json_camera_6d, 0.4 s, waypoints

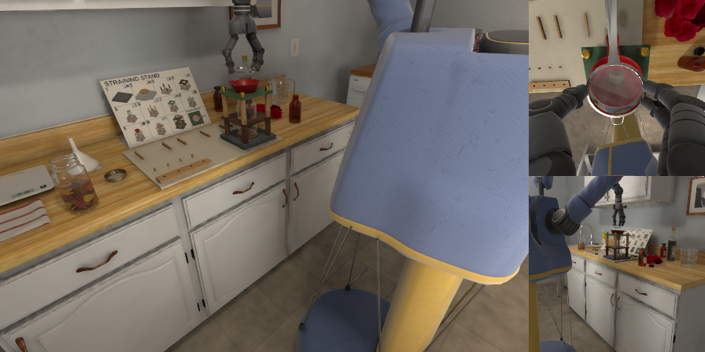R -80 -432 1096, 1 85 53, 81 -31 49, 88, tips 0 -59 176, 15 52 178, -15 52 178. Base. Camera 1426, -2 -85 -52
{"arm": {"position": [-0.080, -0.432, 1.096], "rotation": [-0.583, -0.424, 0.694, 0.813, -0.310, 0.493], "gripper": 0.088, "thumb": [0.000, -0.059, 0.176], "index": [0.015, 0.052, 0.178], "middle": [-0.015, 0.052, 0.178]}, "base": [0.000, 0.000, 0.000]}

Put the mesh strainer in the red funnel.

{"arm": {"position": [-0.079, -0.424, 1.102], "rotation": [-0.596, -0.426, 0.681, 0.803, -0.316, 0.505], "gripper": 0.073, "thumb": [0.000, -0.046, 0.176], "index": [0.015, 0.042, 0.178], "middle": [-0.015, 0.043, 0.178]}, "base": [0.000, 0.000, 0.000]}
